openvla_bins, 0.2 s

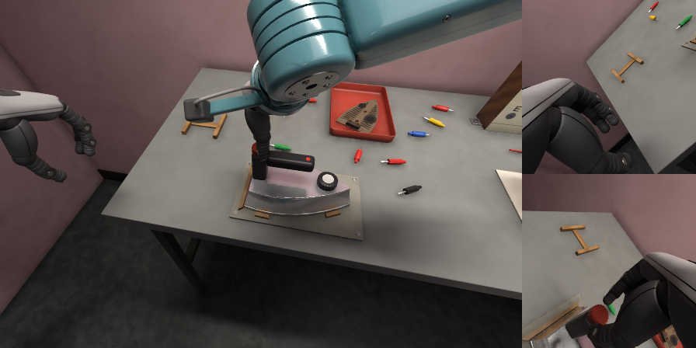R -3 -50 397, 0 64 77, -16 -76 63, 18, tips 14 24 124, 15 70 125, 7 44 69. L -280 -21 364, 0 63 78, -23 76 -61, 38, tips 15 -20 124, 23 -73 125, 6 -73 126. Base. Camera 1209, 0 -63 -77

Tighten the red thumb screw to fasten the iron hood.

128 128 128 129 77 68 47 128 128 128 128 128 128 128 128 128 128 128 128 128 128 128 101 128 128 128 128 128 128 128 128 128 128 128 128
